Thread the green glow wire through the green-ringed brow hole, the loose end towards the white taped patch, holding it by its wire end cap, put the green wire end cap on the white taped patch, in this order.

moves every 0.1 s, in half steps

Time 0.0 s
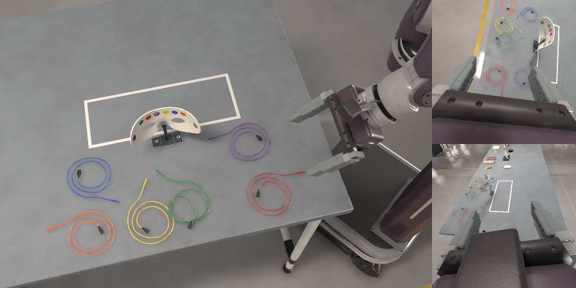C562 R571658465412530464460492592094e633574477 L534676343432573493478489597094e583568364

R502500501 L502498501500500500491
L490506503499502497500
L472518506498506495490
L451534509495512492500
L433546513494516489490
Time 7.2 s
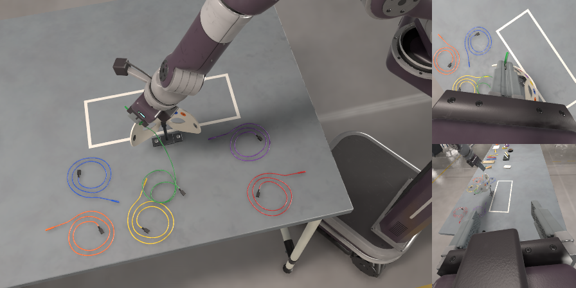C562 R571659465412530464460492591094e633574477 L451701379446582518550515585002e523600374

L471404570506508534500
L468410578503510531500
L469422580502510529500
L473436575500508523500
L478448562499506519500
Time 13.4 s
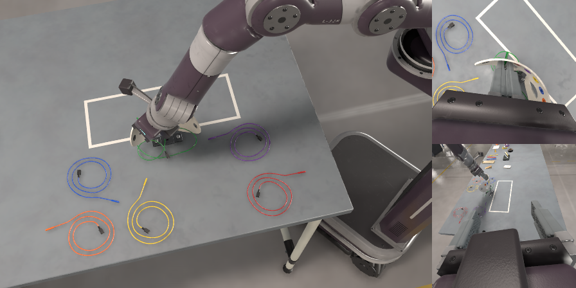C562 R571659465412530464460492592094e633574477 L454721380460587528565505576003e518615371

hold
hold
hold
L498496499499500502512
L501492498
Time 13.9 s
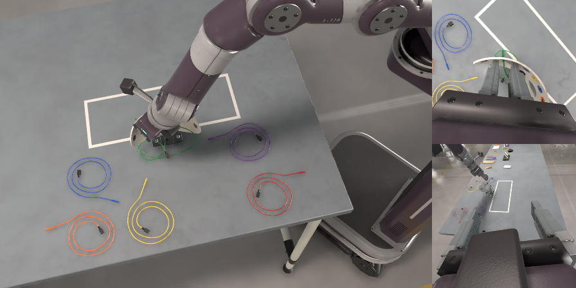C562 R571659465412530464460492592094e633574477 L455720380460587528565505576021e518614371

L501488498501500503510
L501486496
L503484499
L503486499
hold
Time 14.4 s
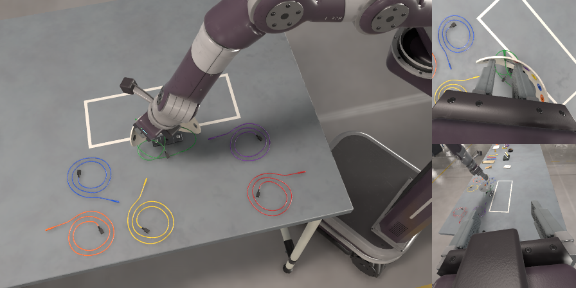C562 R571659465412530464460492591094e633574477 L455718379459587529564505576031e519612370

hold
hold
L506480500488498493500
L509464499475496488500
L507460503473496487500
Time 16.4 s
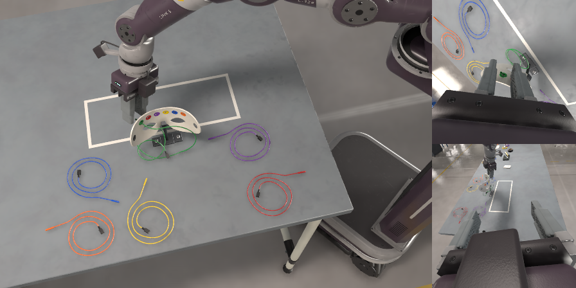C562 R571659465412530464460492592094e633574477 L448717385482594471561534572027e515625395

L504506495
hold
hold
L504498501
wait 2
L502498501500500500492
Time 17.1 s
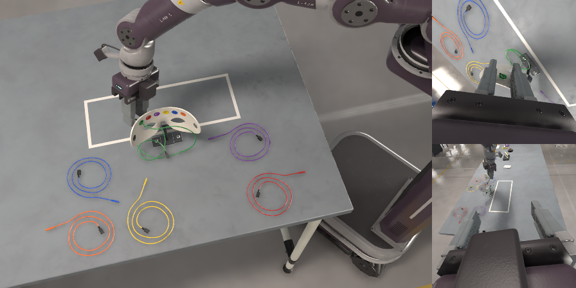C562 R571659465412530464460492591094e633574477 L448719385482594471561534572027e515626395

L504498501500500500472
hold
hold
hold
hold
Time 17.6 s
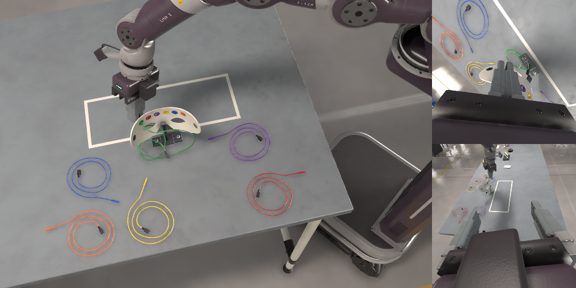C562 R571659465412530464460492591094e633574477 L448719385482594471561534572003e515626395

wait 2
L498494506
L491492513
L486492518502504501500
L487492523504510501500
L487496529506516500500
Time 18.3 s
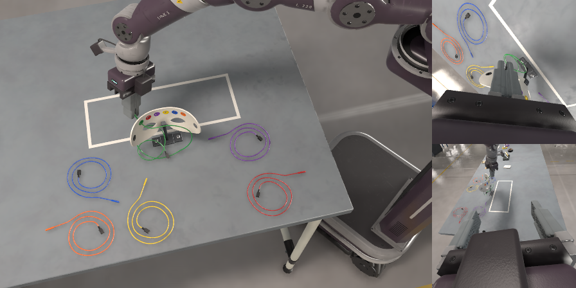C562 R571659465412530464460492592094e633574477 L445718389481594473563533570003e515628396

L489498534510520502500
L498504538511520500500
L509510544511520498500
L517516556513524499500
L522520564516530498500
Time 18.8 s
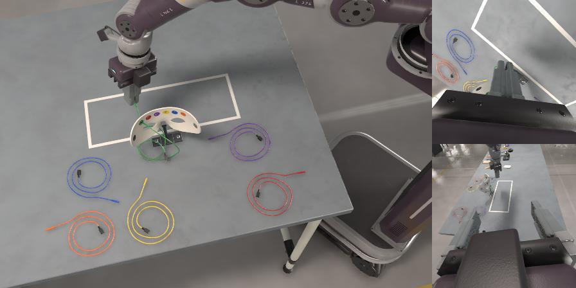C562 R571659465412530464460492592094e633574477 L445721401478596485576526559003e515628399

L524524565516530498500
L523526562515530499500
L521532551515528501500
L516538541515528501500
L514548529516528504500
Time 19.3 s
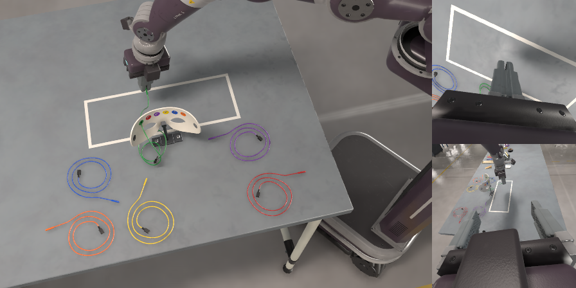C562 R571659465412530464460492591094e633574477 L450729416477597504590520538003e516630402

L512554520515528506500
L510556512513526505500
L509552510513522505500
L507538505509514505500
L504526501505508504500
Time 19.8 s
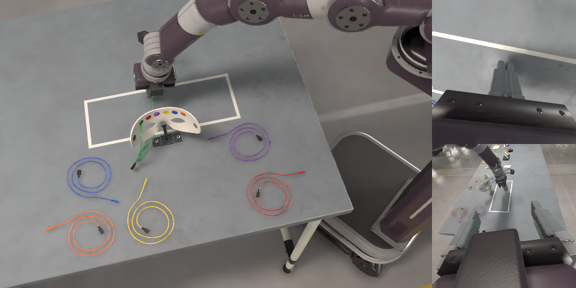C562 R571659465412530464460492592094e633574477 L452743419476595519596520520003e515641399

L504518500
L504516500
hold
L502502501
hold
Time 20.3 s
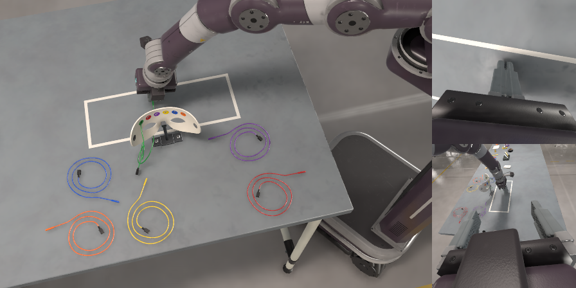C562 R571659465412530464460492592094e633574477 L452747419475595520596521519003e516645399

hold
hold
hold
hold
L504498500500500500515
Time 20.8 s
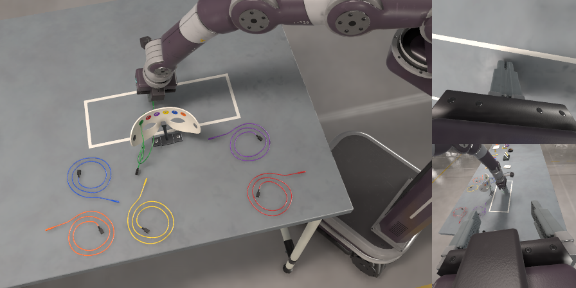C562 R571659465412530464460492591094e633574477 L452747419476595520596521519003e516645399

hold
L502496501
hold
L502494501500500500509
L503478503
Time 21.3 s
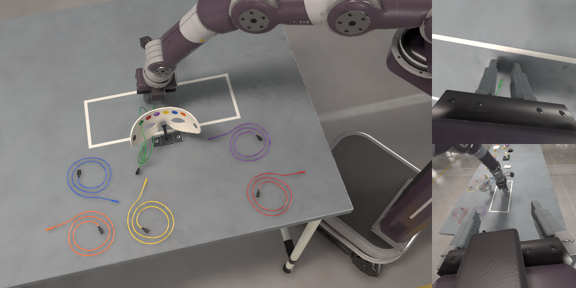C562 R571659465412530464460492591094e633574477 L452747419476595520596521519027e516645399

L502458505500500500517
L506442507499500502500
L510434506499500504516
L518422505497498507500
L525414501496498509500
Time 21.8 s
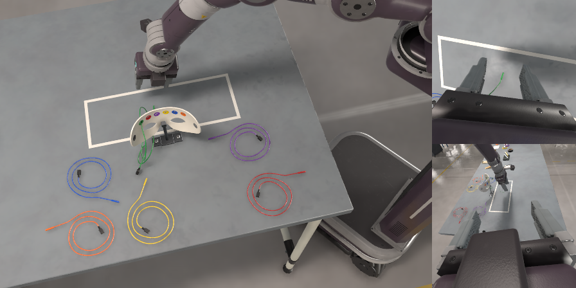C562 R571659465412530464460492591094e633574477 L454732421472594519595524519060e516627401

L528408500498500510500
L530408501498500510500
L528414500496498509500
L525426501497498507500
L519446501499500504500
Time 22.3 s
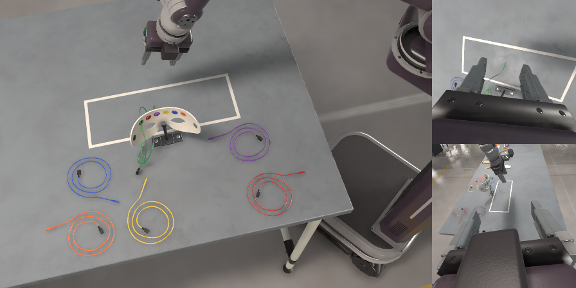C562 R571659465412530464460492591094e633574477 L460709421463591517592534520060e524602402

L515464499499500504500
L509480499
hold
hold
hold
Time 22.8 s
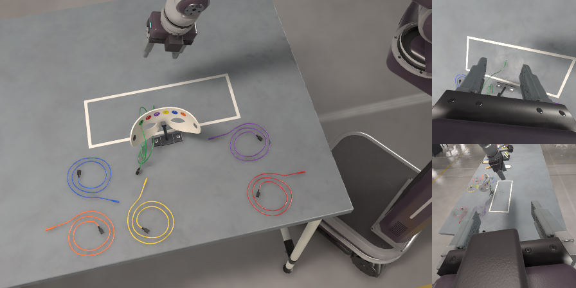C562 R571659465412530464460492591094e633574477 L462704421461591516591535520060e526597402

hold
hold
hold
L503498499
hold
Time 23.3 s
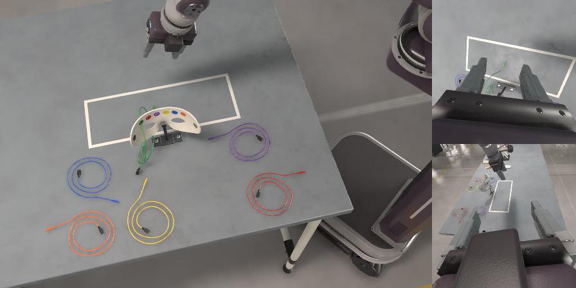C562 R571659465412530464460492591094e633574477 L462704421461591516591535520060e526597402

hold
hold
hold
hold
hold
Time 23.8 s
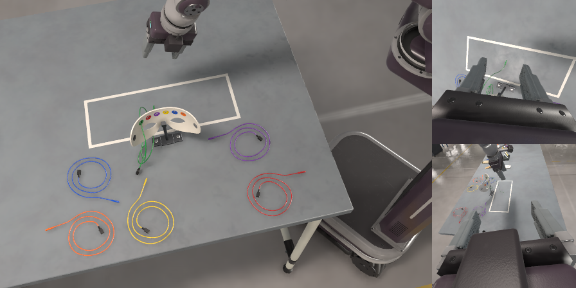C562 R571659465412530464460492592094e633574477 L462704421461591516591535520060e526598402

done
